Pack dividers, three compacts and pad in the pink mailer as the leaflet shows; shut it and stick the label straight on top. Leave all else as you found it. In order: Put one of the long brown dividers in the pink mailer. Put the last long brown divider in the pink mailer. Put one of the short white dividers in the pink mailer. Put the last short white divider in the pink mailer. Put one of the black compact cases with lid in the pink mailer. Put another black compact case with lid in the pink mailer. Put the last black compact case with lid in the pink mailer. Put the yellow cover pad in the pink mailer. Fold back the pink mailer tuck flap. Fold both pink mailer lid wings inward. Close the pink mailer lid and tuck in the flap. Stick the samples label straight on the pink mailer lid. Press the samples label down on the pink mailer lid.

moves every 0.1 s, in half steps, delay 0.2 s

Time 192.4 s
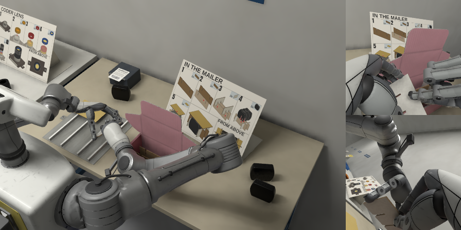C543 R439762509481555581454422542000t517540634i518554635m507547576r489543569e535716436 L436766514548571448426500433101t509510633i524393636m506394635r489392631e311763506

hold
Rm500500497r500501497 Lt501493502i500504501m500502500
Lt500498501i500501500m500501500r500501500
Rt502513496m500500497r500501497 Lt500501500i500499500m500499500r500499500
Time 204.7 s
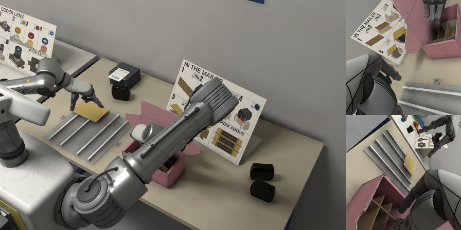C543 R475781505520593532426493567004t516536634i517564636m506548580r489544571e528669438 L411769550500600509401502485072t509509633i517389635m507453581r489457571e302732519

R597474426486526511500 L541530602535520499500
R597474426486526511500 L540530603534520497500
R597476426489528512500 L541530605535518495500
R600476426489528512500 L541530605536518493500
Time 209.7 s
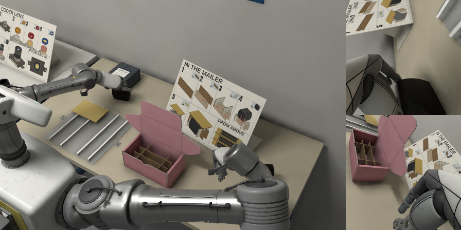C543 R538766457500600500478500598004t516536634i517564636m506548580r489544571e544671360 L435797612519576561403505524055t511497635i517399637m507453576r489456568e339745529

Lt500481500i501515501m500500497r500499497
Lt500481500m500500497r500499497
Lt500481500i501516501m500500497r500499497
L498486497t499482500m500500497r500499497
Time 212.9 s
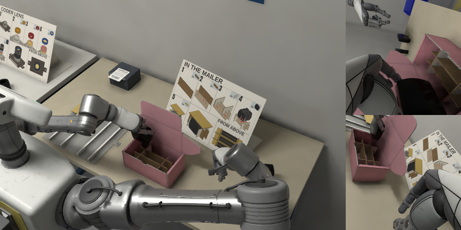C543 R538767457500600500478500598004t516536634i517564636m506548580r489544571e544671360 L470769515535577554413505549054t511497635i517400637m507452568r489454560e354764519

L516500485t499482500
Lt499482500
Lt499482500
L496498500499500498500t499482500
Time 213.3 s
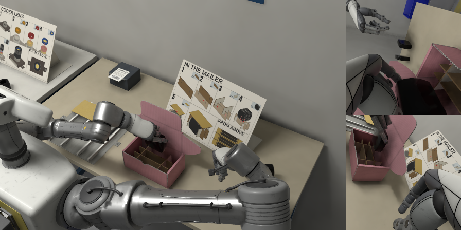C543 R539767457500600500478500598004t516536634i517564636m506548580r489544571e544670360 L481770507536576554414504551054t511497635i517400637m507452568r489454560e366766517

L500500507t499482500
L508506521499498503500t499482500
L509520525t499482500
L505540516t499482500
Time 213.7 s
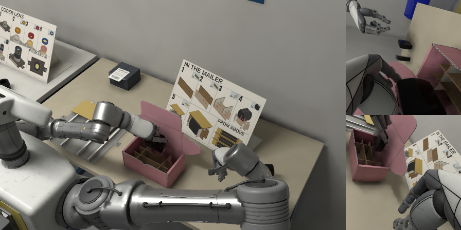C543 R538767457500600500478500598004t516536634i517564636m506548580r489544571e544670360 L481771508536576553414505551054t511497635i517400637m507452568r489454560e365767516

L498550504t499482500
L497542499t499482500
L496538498t499482500
L497538499t499482500
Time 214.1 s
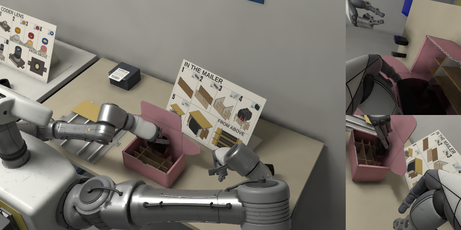C543 R538767457500600500478500598004t516536634i517564636m506548580r489544571e544670360 L482778511535577553414504550054t511497635i517400637m507452568r489454560e364768515

L497546499t499482500
L497552499t499482500
L496548498t499482500
L494538499t499482500
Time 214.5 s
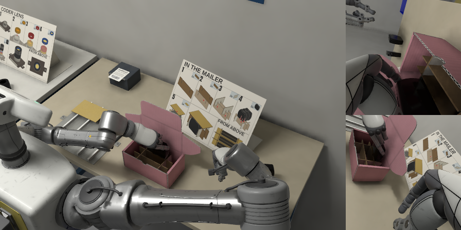C543 R538767457500600500478500598004t516536634i517564636m506548580r489544571e545670360 L482787511535577554414504550054t511497635i517400637m507452568r489454560e362772512

L496524500t499482500
L497510499t498482500
Lt498482500
Lt499482500
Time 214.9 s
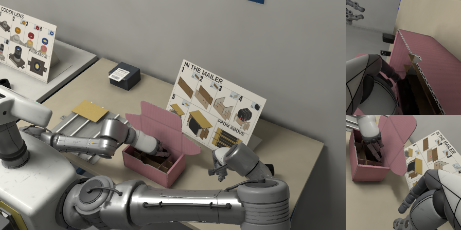C543 R538766457500600500478500598004t516536634i517564636m506548580r489544571e544670360 L482796511535577553414504550054t511497635i517400637m507452568r489454560e360776508

Lt498482500
R503500501502496496500t499497500i499504500 Lt499491500i500509501
R515508502504490491500t499494500i499507500 Lt500501500i500501500
R535518503508480483500t498491500i499510500 L497496499i500499500
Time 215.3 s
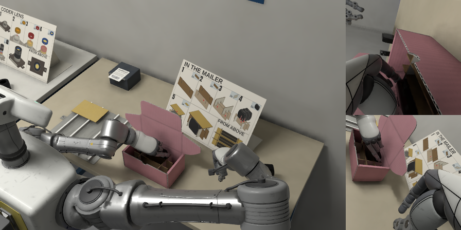C543 R538767457500600500478500598004t516536634i517564636m506548580r489544571e545670360 L482796511535577553414504550054t511497635i517400637m507452568r489454560e360776508

R554526506513470475500t498490500i499511500
R570534505518464469500t498489500i499511500 Lt500500501i500499500
R580538506523458466500t498489500i500511500 L499496498t500501500i500499500
R584542505527454464500t498489500i500511500 L497486499t499502500i500498499
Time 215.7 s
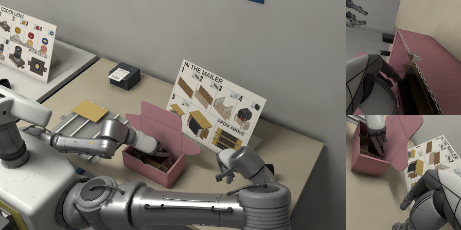C543 R546770458511599506465498594018t515527634i516574635m506548580r489544571e546676360 L482796511535577554414504550057t510498635i517399637m507452568r489454560e360776508

R587544506531454463500t498489500i500511500 L497470499i500499500
R586542504532458468500t498490500i500511500 L492450495t499504500i500498500m500501502r500501502
R580540503532460472500t498490499i500510500 L485434488498498501500t499505499i500493498m500501506r500501506
R566532503528466477500t498490499i500510500 L462430496494492502500t499505499i500493498m500502508r500503507
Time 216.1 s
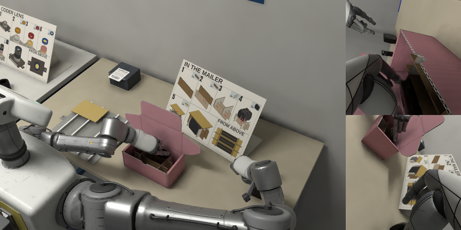C543 R564779461528591530436495577039t512513634i516589636m506547580r489544571e548691356 L482793511535577554414504550059t510501635i517399637m507452568r489454560e361774509

R550524504521476482500t498489500i500510500 L431444515484482505500t500504499i500493498m500501508r500502507
R528512503513486487500t498489500i500510499 L407460536476474511500t500503499m500500506r500501505
R508504502t499492499i500507499 L394470546473470513500
L389474549471468511500i500496499
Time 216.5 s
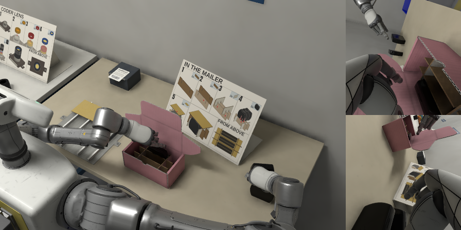C543 R580786462531578554418493557060t510499634i516603636m506547580r489544571e549706356 L475780511530580552411505545066t509506634i517395636m507454576r489457568e358770514

Rt500499500 L392476550471468511500t500501500e427478511
L392476550470470509500e424474508
L392476550472470508500
L390476551471468507500
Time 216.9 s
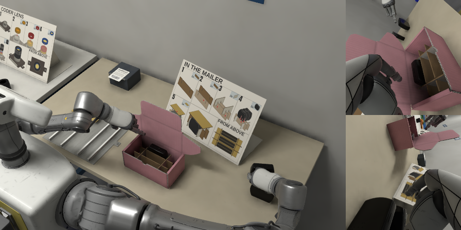C543 R581786463532576556417494555072t509491633i516610635m506547580r489544571e549708357 L453775521514591539403505524070t509508633i517391635m507453580r489457571e343766517

R497496499 L389478552470468505500
L389476552469468503500
L390476551471468502500
L401480546472472501500e423464480
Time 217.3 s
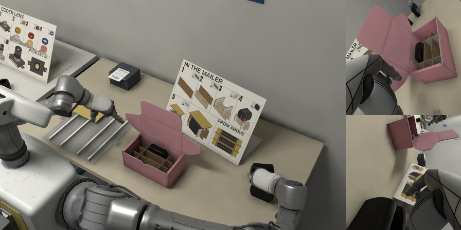C543 R581786463532576556417494555071t509492634i516610635m506547580r489544571e549708357 L430771530504598522400504501071t509509633i517390635m507453580r489457571e324759517

L419484537477478501500e443472482
L445490526485484502500
L474494512494492502500
L492498503
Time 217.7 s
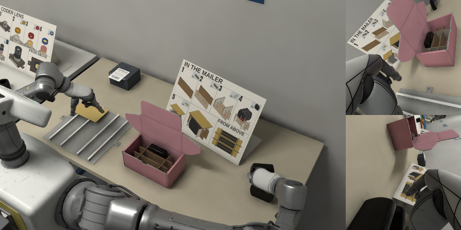C543 R581786463532576556417494555071t509492634i516610635m506547580r489544571e549708357 L410767539502600503402502481071t509509633i517390635m507453580r489457571e307751513

hold
hold
R497512502499496498500
R496528505499494498500
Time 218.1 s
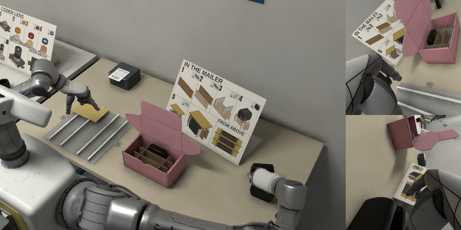C543 R581786463532576556417494555071t509492634i516610635m506547580r489544571e549708357 L407766541501600500402501478071t509509633i517390635m507453580r489457571e305750512

R496536509
R501534509500498500500
R503532508
R503528508
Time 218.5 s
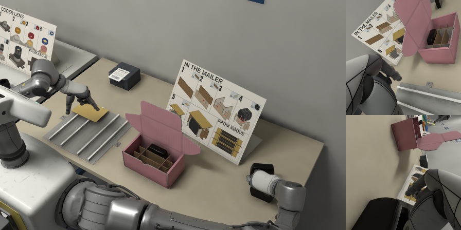C543 R581791464531576557415495553071t509492634i516610635m506547580r489544571e549712359 L407766541501600500402501478071t509509633i517390635m507453580r489457571e305750512

R499516506
hold
hold
hold
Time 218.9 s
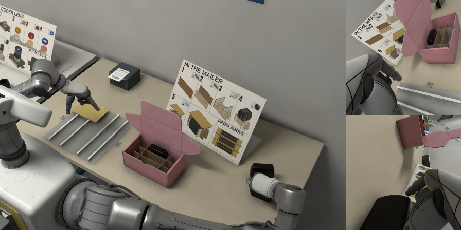C543 R582797466530576557415494553071t509492634i516610635m506547580r489544571e550716363 L407766541501600500402501478071t509509633i517390635m507453580r489457571e305750512

Rt500502500i500496501
Rt501505500i500492501
hold
Rt500504500i500496500
Rt501505500i500497500
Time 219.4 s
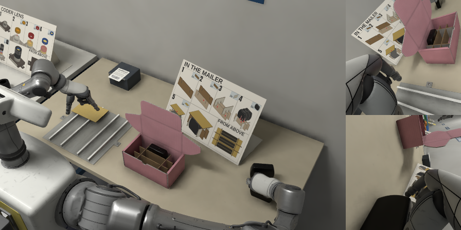C543 R582797466531576557415495553066t509495634i516606636m506547580r489544571e550716362 L407766541501600500402501478071t509509633i517390635m507453580r489457571e305750512

Rt501505500i500497500
Rt501505500i500497500
Rt500501500i500501500
Rt500508501i500493501m500500499r500500499
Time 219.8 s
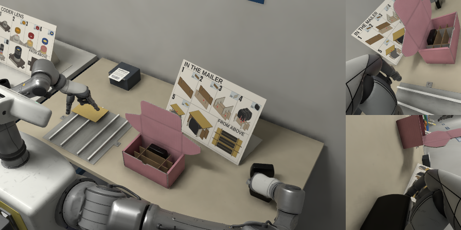C543 R582797466531576557415495553057t510500634i516600636m506547580r489544571e550716362 L407766541501600500402501478071t509509633i517390635m507453580r489457571e305750512

Rt500517501i501484501m500500496r500500497
Rt501523500i502477500
Rt500522500m500500497r500500497
Rt500522499m500500497r500500497
Rt501522499m501500497r500500497
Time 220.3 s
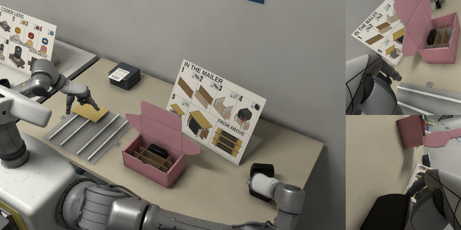C543 R582797466531576557415495553054t511503634i516598636m506548577r489544568e549716362 L407766541501600500402501478071t509509633i517390635m507453580r489457571e305750512

Rt501522499m501500497r500501497
R499496498t501522500m500500497r500501497
R499476498t501522500m500500497r500501497
R493452500t500522500m500500497r500501497
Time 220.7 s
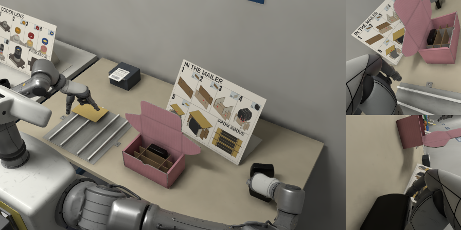C543 R582797466530576557415495553053t511503634i517598636m507548573r489544565e550716362 L407766541501600500402501478071t509509633i517390635m507453580r489457571e305750512

R469436503t501522499m500500497
R436434508t501522499m500501498r500501499
R410440512500502500500t501522499m500501498r500501499
R393450514t501522500
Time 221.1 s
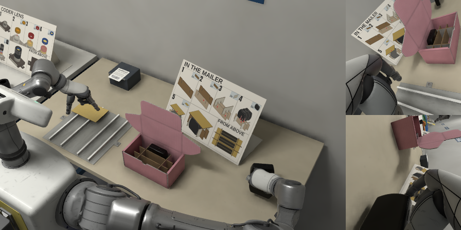C543 R579790466531576557415495553053t511503634i517598636m507548569r489546561e550711360 L408766541501600500402501478071t509509633i517390635m507453580r489457571e305750512

R385456517501502502500t501522500
R385456517501502502500t501522500i500478500
R385456517t501522499
R384458515500502500500t501522499
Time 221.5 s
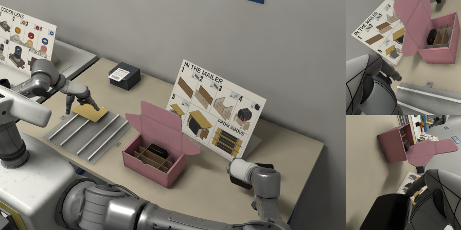C543 R559779469532576556416495555054t511503634i517598636m507549567r489547560e548702354 L407766541501600500402501478071t509509633i517390635m507453580r489457571e305750512

R384460519t501522499
R385464524t501522500
R385474536501500502500t501521500
R388484543501502502500t501521500
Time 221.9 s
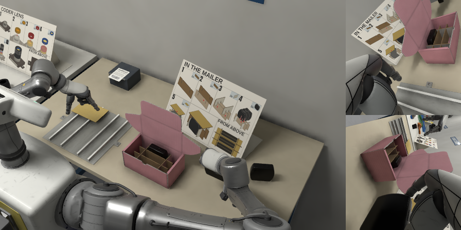C543 R535771473534576555418495556054t511504634i517598636m507549567r489547560e548695356 L407766541501600500402501478071t509509633i517390635m507453580r489457571e305750512

R389494552498502501500t501522499
R392500557498502501500t501522499e510504619
R394506561500502500500t502522499e504520625
R397508561t501522500
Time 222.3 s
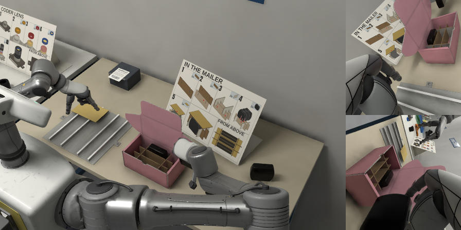C543 R512767482534576555419495558054t511503634i517598636m507549567r489547560e551689373 L407766541501600500402501478071t509509633i517390635m507453580r489457571e305750512

R398508563502502499500t501522500
R401508561t501522500
R416506551t502522499e473520610
R437504538501502502500t502522499e473516584
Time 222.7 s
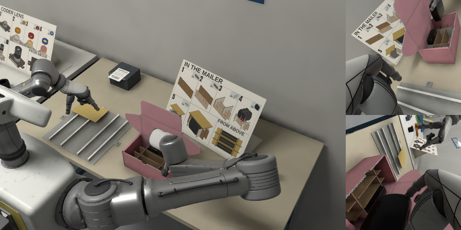C543 R491769496535577554419495559054t511503634i517598636m507549567r489547560e550693400 L407766541501600500402501478071t509509633i517390635m507453580r489457571e305750512

R462502519t501522499e484508549
R486500504t501522500e493504519
Rt501522500e498506501
Rt501522500
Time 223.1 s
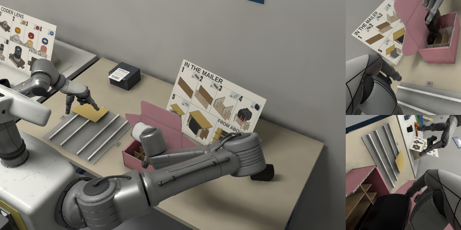C543 R477771504536577553420495560054t511503634i517598636m507549567r489547560e545696418 L407766541501600500402501478071t509509633i517390635m507453580r489457571e305750512

Rt502522499
Rt502522499
Rt502522499
R502498496t501522500
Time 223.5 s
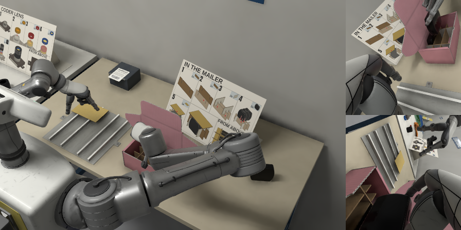C543 R477771504535577554420495560054t511503634i517598636m507549567r489547560e545696418 L407766541501600500402501478071t509509633i517390635m507453580r489457571e305750512

Rt501522500
Rt501522500
R501498497t502522499
Rt502522499
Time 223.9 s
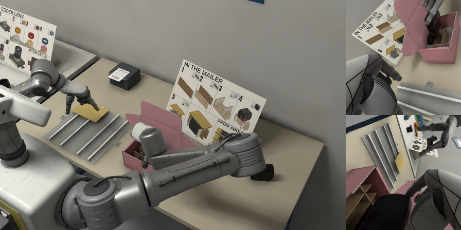C543 R477771504535577554420495560054t511503634i517598636m507549567r489547560e546696417 L407766541501600500402501478071t509509633i517390635m507453580r489457571e305750512

Rt502522499
R501510497t501522500
R503534498501500497500t501522500
R503548498t501522500
R503550498t502522499
R501544497t502522499
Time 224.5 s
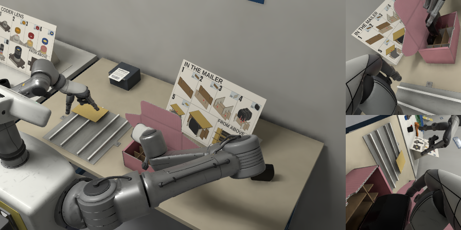C543 R478774504536576554420495560054t511503634i517598636m507549567r489547560e546699418 L407766541501600500402501478071t509509633i517390635m507453580r489457571e305750512

R500542496t502522499e496534505
R498546497t501522500
R499554498t501522500
R501552497t501522500
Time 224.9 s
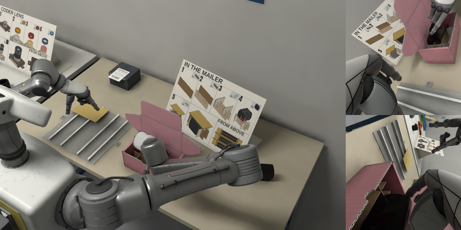C543 R478784504536576554420495560054t511503634i517598636m507549567r489547560e545708418 L407766541501600500402501478071t509509633i517390635m507453580r489457571e305750512

R501542497t502522499
R498526497500500500500t502522499
R501512497t502522499
Rt501522500
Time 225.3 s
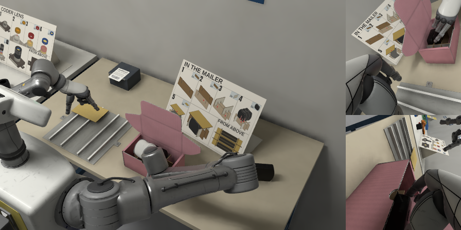C543 R478794504536576554420496560054t511503634i517598636m507549567r489547560e544717418 L407766541501600500402501478071t509509633i517390635m507453580r489457571e305750512

Rt501522500
Rt501522500
Rt500511500i500489500
R499498498t500500499i500501500
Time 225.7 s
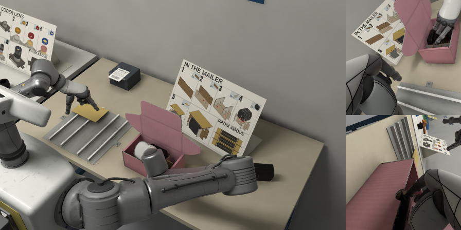C543 R478796504536576554420496560054t511503634i516598636m507549567r489547560e544719418 L407766541501600500402501478071t509509633i517390635m507453580r489457571e305750512

Rt500499500
hold
R501498497t500500501i500500501
Rt500499500i500501500
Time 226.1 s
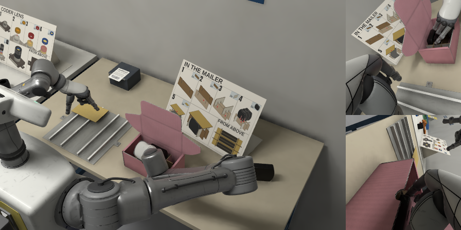C543 R478796504536576554420496560057t511501634i516600636m507549567r489547560e544719418 L407766541501600500402501478071t509509633i517390635m507453580r489457571e305750512

Rt499495500i500505500m500500501r500500501
Rt499490499i501510498m500499506r500498505
Rt498490499i500510498r500497507
Ri500505499m500500506r500497507
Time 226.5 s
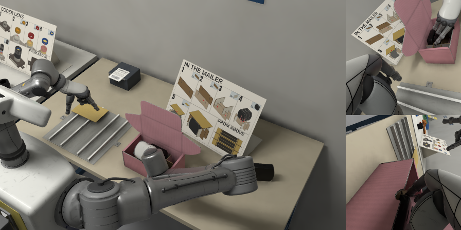C543 R478796504536576554420496560062t510498634i516604636m507549568r489546561e544719418 L407766541501600500402501478071t509509633i517390635m507453580r489457571e305750512

Rt500499500m500500506r500499506
Rt500502501m500500506
Ri500499500m500499504
Rt500501500r500500501
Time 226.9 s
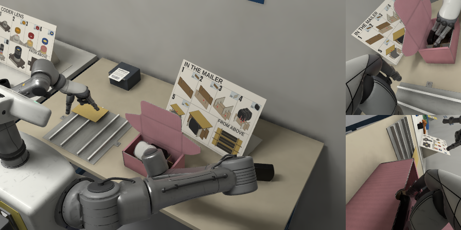C543 R478796504536576554420496560073t509490633i516611635m507548577r489543570e544719418 L407766541501600500402501478071t509509633i517390635m507453580r489457571e305750512

R501494497
R501490497
R499480498
R499462498
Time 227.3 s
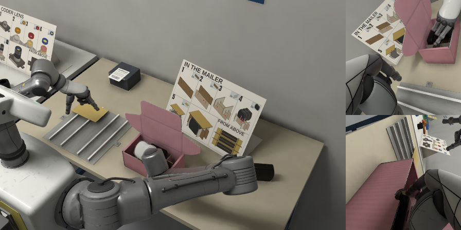C543 R478796504536576554420496560071t509492633i516610635m507547580r489543571e544719418 L407766541501600500402501478071t509509633i517390635m507453580r489457571e305750512

R507442493498502501500e506446501
R518426484496506505500e511426488
R542428466489514509500
R572448445482524516500
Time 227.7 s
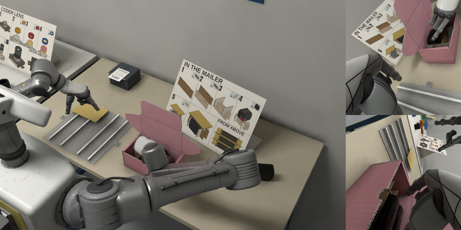C543 R479787504536577553421496561071t509492633i516610635m507547580r489543571e545712418 L407766541501600500402501478071t509509633i517390635m507453580r489457571e305750512

R592466429478530521500
R601472424477532524500e518428394
R602472425477532524500
R602472425477532524500
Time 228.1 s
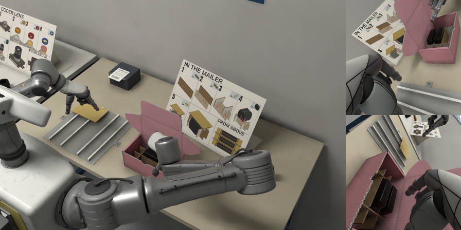C543 R494777492534587536433495574071t509492633i516610635m507547580r489543571e550697403 L407766541501600500402501478071t509509633i517390635m507453580r489457571e305750512

R602474425478532526500
R602474425481532529500
R600474426482532528500
R595474430484532527500
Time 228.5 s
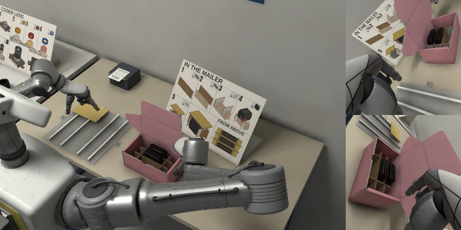C543 R515772475522596516452496588071t509492633i516610635m507547580r489543571e550682380 L407766541501600500402501478071t509509633i517390635m507453580r489457571e305750512

R588476437486528523500e473444451
R575480447489524519500e478458466
R556488457488518515500e485470481
R530492476493510507500
